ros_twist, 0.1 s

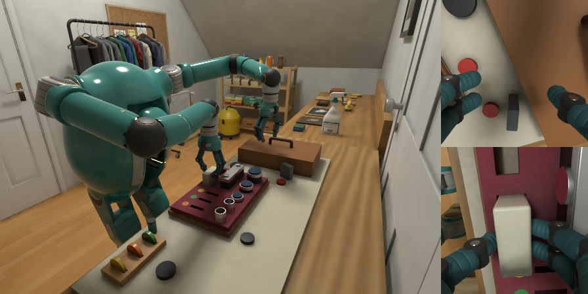R 336 67 87, 1 -1 -100, 100 -1 1, 24, tips 0 -21 145, 12 20 147, -12 20 147. L 458 331 164, 0 0 -100, 42 91 0, 62, tips 0 40 145, 12 -39 147, -12 -39 147. Base. Camera 775 -608 508, -47 80 -37, 87 50 -2

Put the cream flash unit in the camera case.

right_twist: {linear: {x: 0.002, y: -0.001, z: -0.022}, angular: {x: 0.00, y: 0.00, z: 0.00}}
right_gripper: {position: 0.010}
right_thumb: {thumb_x: 0.000, thumb_y: 0.000, thumb_z: 0.000}
right_index: {index_x: 0.000, index_y: 0.000, index_z: 0.000}
right_middle: {middle_x: 0.000, middle_y: 0.000, middle_z: 0.000}
left_twist: {linear: {x: 0.000, y: 0.000, z: 0.000}, angular: {x: 0.00, y: 0.00, z: 0.00}}
left_gripper: {position: 0.063}
left_thumb: {thumb_x: 0.000, thumb_y: 0.000, thumb_z: 0.000}
left_index: {index_x: 0.000, index_y: 0.000, index_z: 0.000}
left_middle: {middle_x: 0.000, middle_y: 0.000, middle_z: 0.000}
cmd_vel: {linear: {x: 0.000, y: 0.000}, angular: {z: 0.00}}
